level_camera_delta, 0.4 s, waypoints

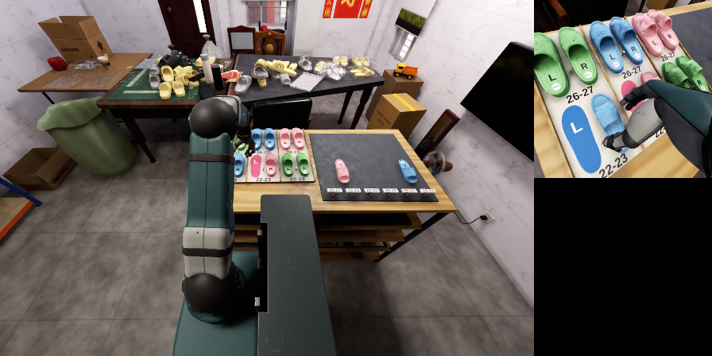R -133 646 702, -54 84 -7, 73 51 45, 67, tips 15 5 124, 21 87 125, 4 88 125. Base. Head -90 50. Camera 746, 0 77 64, 100 0 0

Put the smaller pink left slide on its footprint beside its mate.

R536501480457600504499t500500500i500500500m500500500 B500500500
